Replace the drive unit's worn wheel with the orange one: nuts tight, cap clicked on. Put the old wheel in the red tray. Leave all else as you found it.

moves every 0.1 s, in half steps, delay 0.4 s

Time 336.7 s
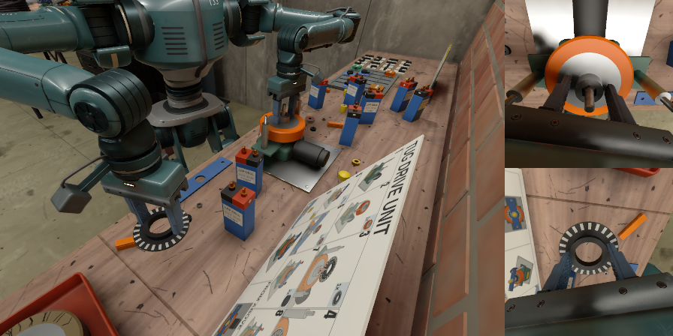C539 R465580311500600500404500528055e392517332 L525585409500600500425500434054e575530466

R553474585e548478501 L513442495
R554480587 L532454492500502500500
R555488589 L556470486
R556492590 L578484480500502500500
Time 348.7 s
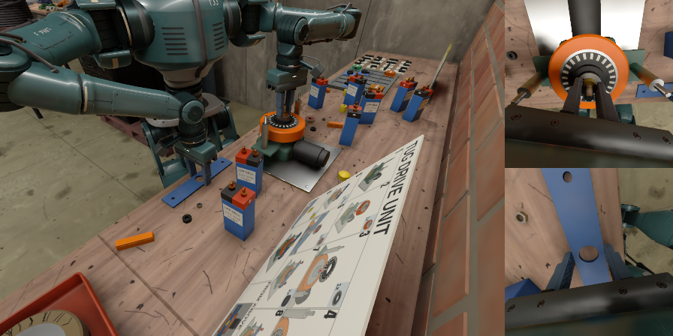C539 R465614372500600500420500559048e411526331 L525580409500600500419500441021e575528465

L502500499500500500517
hold
hold
hold
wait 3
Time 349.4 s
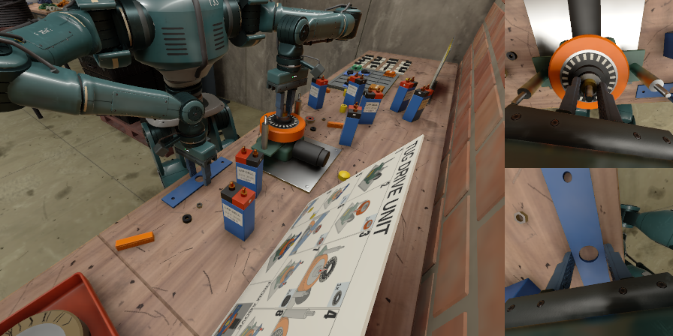C539 R465614372500600500420500559048e410526331 L525581409500600500419500441032e575528466

R502492499
R502482499 L500498500
R500460500 L500492500
R501438502 L498484501
R505418504e489448501 L498470501
R511406508e495442503 L499456503
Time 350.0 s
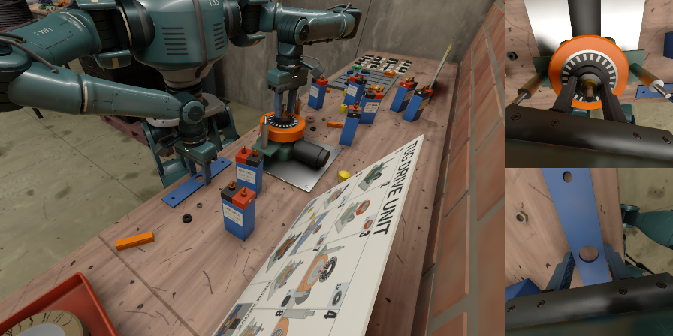C539 R465613372500600500420500559048e410526331 L525581409500600500419500441038e575528466

R525406516e512446505 L504444507
R541416525e536454508 L509440513500500500518
R558424537e561460512 L520444528
R571430543e576460518 L529452546
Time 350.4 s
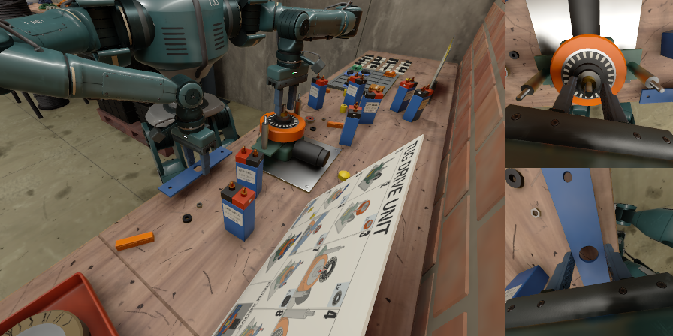C539 R466601372500600500420500560048e408519331 L525577409500600500419500441038e575526465

R576434548e582462526 L542468566
R579436548e581464531 L552484579
R579440548e579468537 L555502584
R581446549e577474540 L555520584
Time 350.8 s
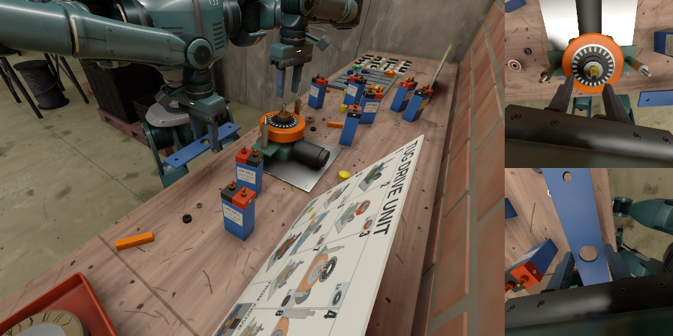C539 R474583378499600500420500560048e416509333 L527564412500600500419500441050e575521469

R585460552e580482547 L553540581
R588474553e581490554 L550554575
R591488555 L551562573
R589502554 L550566571
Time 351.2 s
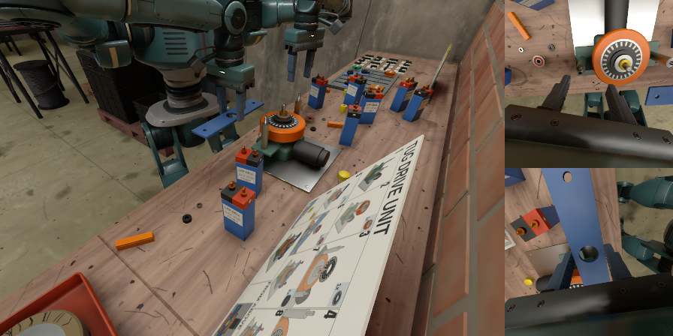C539 R491569388499600500420499560048e434501340 L537560428500600500419500441056e574521492

R579512548 L546570568
R564518538 L541572562
R544518526 L534578550
R526514513 L526584536
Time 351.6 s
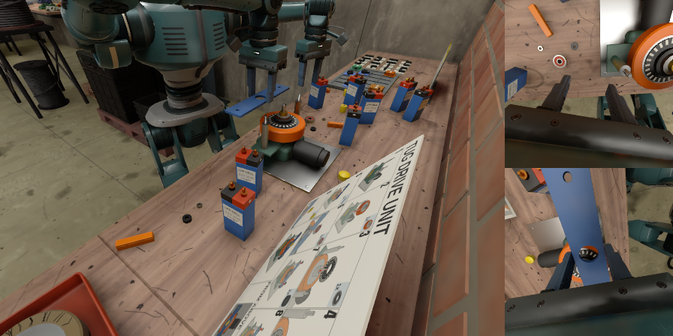C539 R510564400499600500420499560048e452499351 L549571445500600500419500441056e563524518

R512508505 L516584521
L507574508
L501554502
L500534500
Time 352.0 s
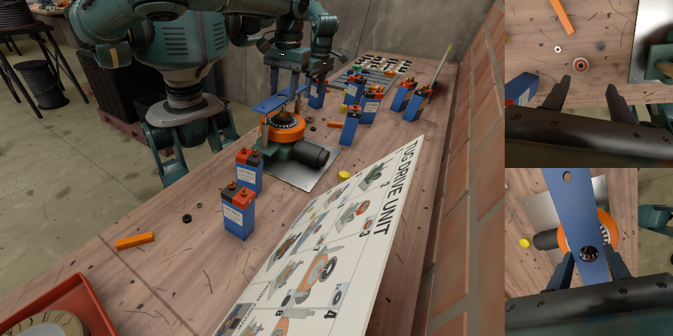C539 R524567410499600500420500560048e465503362 L558587458499600500419500441056e552522532

R500496500 L500516500
hold
hold
hold
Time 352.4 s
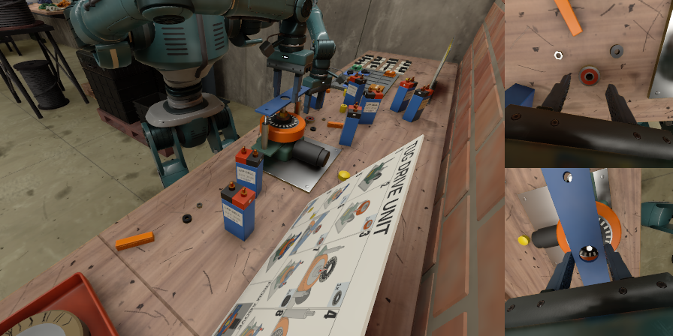C539 R525568410500600500420500560048e466504364 L560603461499600500419500441056e553522531

hold
R500500500 L499504498499500498500
R500502500 L499510498
R498504501 L499518498
R498508501502500499500 L500522500
R498510501 L500522500
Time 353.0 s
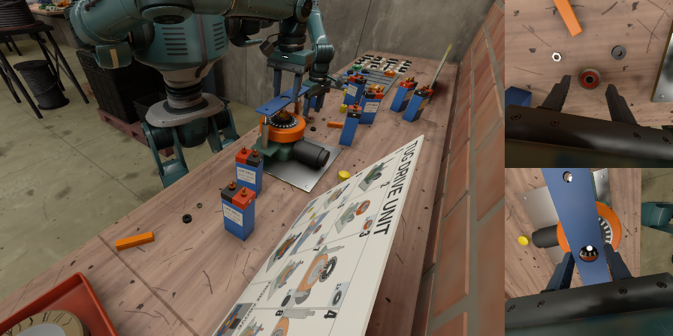C539 R525568410500600500420500560048e466504364 L560605461500600500419500441056e553522531

R500512500 L500518500
R500514500 L500512500
R500516500 L500508500500498500460
R498516501 L500504500500498500460
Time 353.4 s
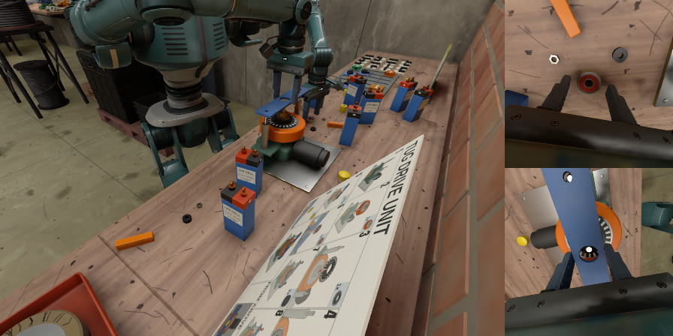C539 R525570411500600500420500560048e466505363 L560609461500600500419500441056e555522529

R498514501 L500502500500500500460
R500512500 L500500500500500500460
R500510500 L500500500500500500490
R500506500 L500500500500500500490
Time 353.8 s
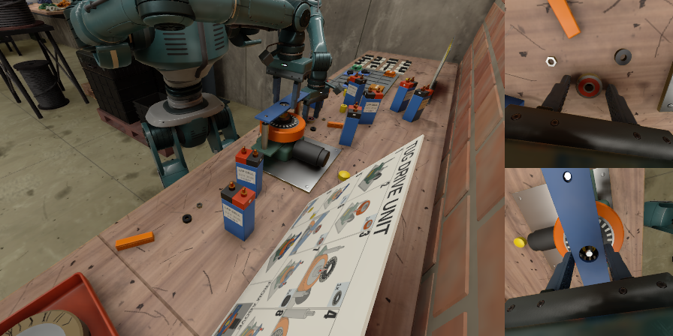C539 R525574410500600500420500560048e466506363 L560612461500600500419500441053e556523528

R500502500 L498500501500500500490
R500502500
hold
hold
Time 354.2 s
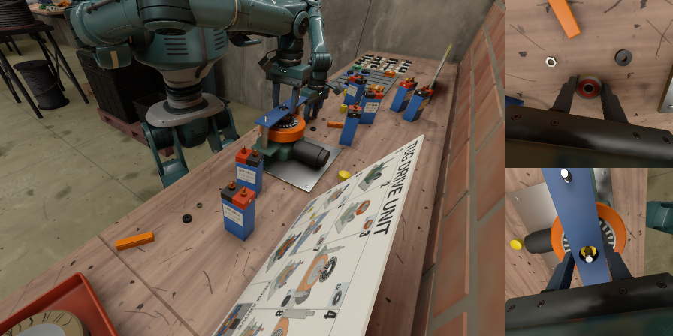C539 R525577410500600500420500560048e467508363 L560612461500600500420500441039e556523528

hold
hold
R500500500
R500500500500500500514
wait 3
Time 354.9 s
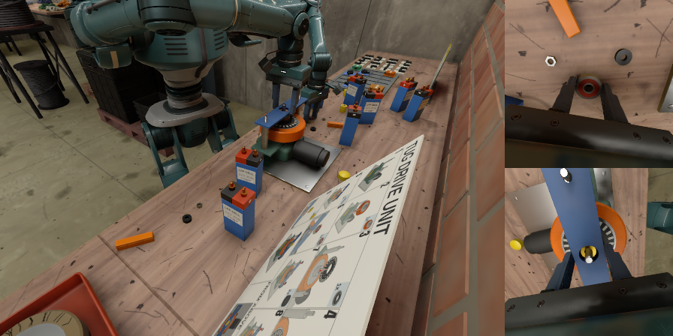C539 R525577411500600500420500559048e467508363 L559612461500600500420500440039e556523528

L502498499
L500492500
L500484500
L500466500e489502513
R500498500 L499446498
